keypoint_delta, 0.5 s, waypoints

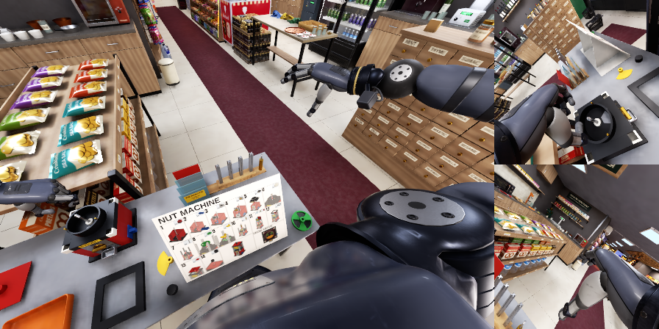R 149 261 456, -45 82 35, -64 -57 52, 96, tips 15 -15 122, 21 108 123, 4 108 124, -13 109 121, -28 107 101. L -561 485 203, 1 100 0, -92 1 -40, 23, tips 16 -20 106, 17 -73 107, 6 -43 74, -10 -40 66, -22 -39 59. Base. Head -27 52. Camera 737, 0 79 61, 100 0 0

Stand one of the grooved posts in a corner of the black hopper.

R500499500500501500499502499t500500500i500501500m500500499r500500500 L501501501474499487523500509t500520518i498475517m500500500r500500500l500500500
